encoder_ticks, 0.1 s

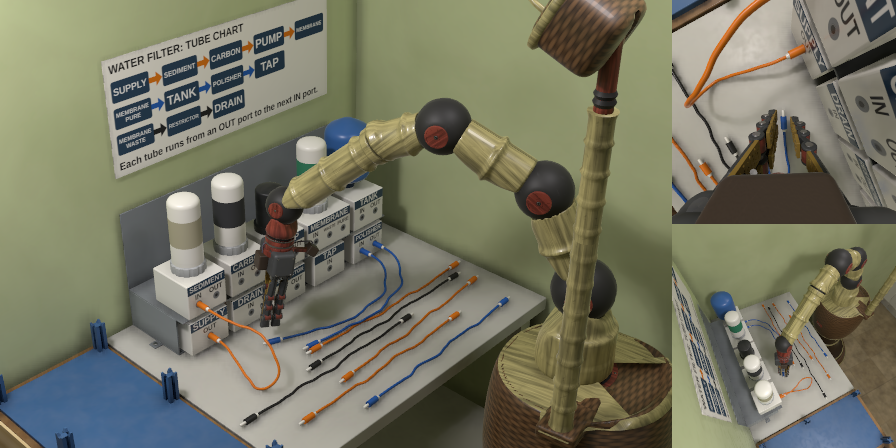R joints -14 26 27 78 10 42 -52, 681 204 82, 9 15 -99, 86 -52 0, 20. Torso joints 224. Camera -545 1661 1418, 50 -70 -50, -81 -58 0
1883,2339,2360,2932,2165,2529,1460,20,224

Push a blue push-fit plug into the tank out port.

1899,2342,2379,2945,2185,2504,1404,20,224
